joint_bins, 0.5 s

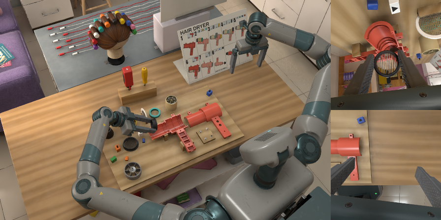R joints 115 66 -97 103 -77 103 -123, 539 -446 280, 0 0 -100, -34 -94 0, 128. L joints 75 33 -78 79 -54 71 -73, 631 32 115, -27 -74 -61, 94 -34 0, 50. Torso joints 656. Base. Camera -149 546 1502, 47 -36 -80, -61 -80 0

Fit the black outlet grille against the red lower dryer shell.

128 128 128 128 128 128 128 255 110 139 134 134 132 110 123 86 128 128 128 128
